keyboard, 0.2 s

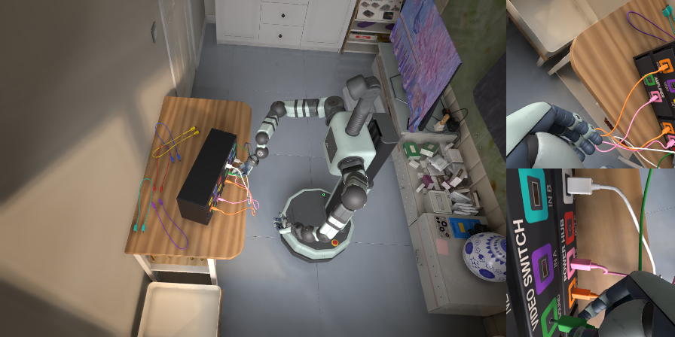R -22 1545 982, -90 18 -39, 18 98 4, 1, tips 12 29 105, 13 49 106, 5 37 54, -8 36 48. L 196 1440 679, -36 19 91, 40 -86 33, 24, tips 12 -21 104, 18 -58 106, 3 -57 105, -10 -58 102. Base. Camera 1658, 5 83 55, 100 -5 0

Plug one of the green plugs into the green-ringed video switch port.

R> x1 thumb 1 4 -2 index 0 -3 -2 middle 0 1 -1 ring 0 1 -2 L> x1
